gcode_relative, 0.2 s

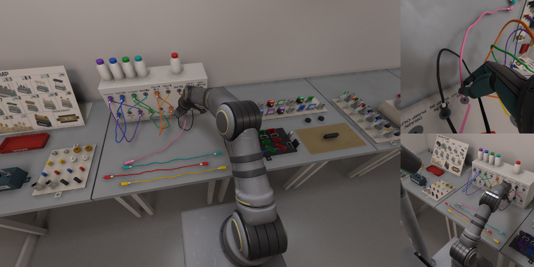R 646 123 76, 69 -24 -69, -19 85 -49, 0, tips 13 30 105, 14 45 106, 6 37 56. Base. Head -10 51. Camera 15 146 675, 62 -11 -78, -17 -98 0

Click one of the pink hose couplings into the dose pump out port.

G91 G1 X4.7 Y3.1 Z3.4 A0.0 B0.0 C0.0 S0.6
